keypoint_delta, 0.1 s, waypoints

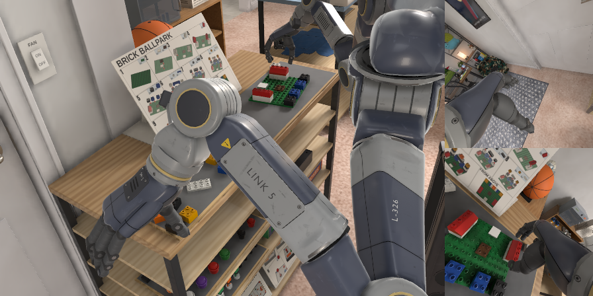R 147 657 1360, 0 100 -1, -89 1 46, 57, tips 15 11 124, 24 82 125, 6 83 125, -10 40 66, -22 39 60. L -154 459 395, 0 100 0, 95 0 31, 96, tips 15 12 123, 21 -106 124, 4 -106 125, -13 -107 122, -28 -104 102. Base. Camera 755, -5 60 80, 100 9 0

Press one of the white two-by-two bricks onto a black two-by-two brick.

R497502527498501507503500498t500501500i500500500m500501500r500500499l500500500 L500500499 B500500500
